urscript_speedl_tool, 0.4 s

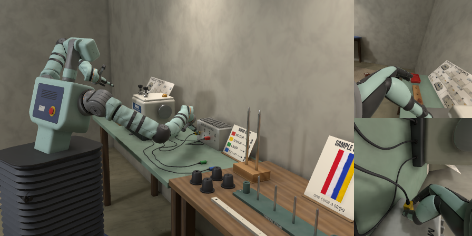R 117 578 2023, 64 73 24, -40 6 91, 5, tips 17 27 104, 14 52 105, 6 38 53. L -411 334 2203, 67 51 54, 64 -1 -77, 81, tips 13 10 103, 18 -89 104, 3 -89 105. Base. Camera 613, 0 24 97, 100 0 0

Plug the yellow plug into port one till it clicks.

speedl(in_tool([0.013, 0.006, -0.014, -0.01, 0.01, -0.01]), a=5) # right
rq_move(255) # right
set_thumb([-0.003, -0.086, 0.046]) # right
set_index([-0.017, 0.088, 0.051]) # right
set_middle([0.000, 0.000, 0.000]) # right
speedl(in_tool([0.001, 0.002, 0.002, 0.00, 0.00, 0.00]), a=5) # left
rq_move(0) # left
set_thumb([0.000, 0.000, 0.000]) # left
set_index([0.000, 0.000, 0.000]) # left
set_middle([0.000, 0.000, 0.000]) # left
set_base([0.000, 0.000, 0.000])
